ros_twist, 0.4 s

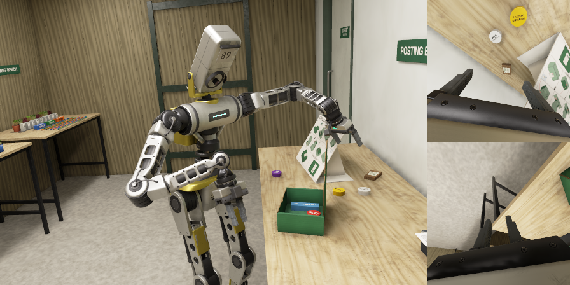R 401 -216 927, 37 -3 -93, 9 100 0, 30. L 439 470 1041, 22 49 -84, -96 26 -10, 109. Base. Camera 1137 -961 1476, -72 65 -25, 68 73 -8

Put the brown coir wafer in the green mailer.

right_twist: {linear: {x: 0.000, y: 0.000, z: 0.000}, angular: {x: 0.00, y: 0.00, z: 0.00}}
right_gripper: {position: 0.030}
left_twist: {linear: {x: 0.055, y: 0.197, z: -0.158}, angular: {x: 0.20, y: -0.09, z: 0.50}}
left_gripper: {position: 0.109}
cmd_vel: {linear: {x: 0.000, y: 0.000}, angular: {z: 0.000}}
